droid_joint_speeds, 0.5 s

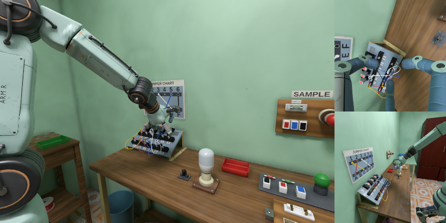R joints 22 -6 126 66 22 112, 466 -109 210, 68 4 -73, -73 17 -66, 50, tips 0 -33 134, 28 17 133, -29 16 134. Torso joints 172. Base. Camera -100 -491 418, 82 55 -19, 55 -84 -5

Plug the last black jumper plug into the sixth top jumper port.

done
